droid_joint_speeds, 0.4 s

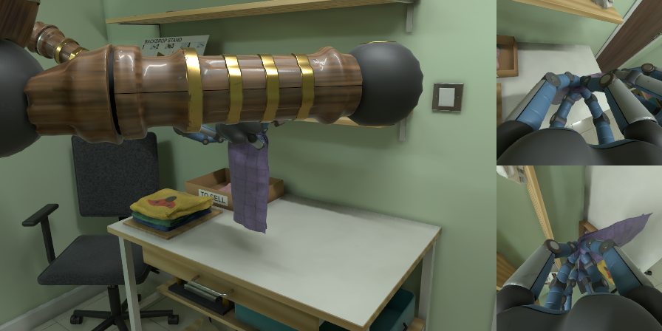R joints 45 89 -95 124 28 -66 -48, 786 -70 383, 83 21 -52, -50 69 -52, 3, tips 0 -11 178, 13 2 178, 0 11 178, -10 -1 178. L joints 42 108 -110 121 19 -39 -105, 784 25 385, 76 -45 -47, 17 -55 82, 2, tips 0 11 177, 11 2 176, -3 -11 176, -12 -1 176. Torso joints 356. Base. Camera -99 -731 617, 76 59 -28, 61 -79 -4

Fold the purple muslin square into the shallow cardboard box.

[0.00, 0.02, 0.02, 0.00, 0.04, -0.01, -0.01, 1.00, 0.000, 0.000, 0.000, 0.000, 0.000, 0.000, 0.000, 0.000, 0.000, 0.000, 0.000, 0.000, 0.00, 0.03, 0.02, 0.00, 0.04, 0.02, -0.01, 1.00, 0.000, 0.000, 0.000, 0.000, 0.000, 0.000, 0.000, 0.000, 0.000, 0.000, 0.000, 0.000, 0.085, 0.000, 0.000, 0.000]
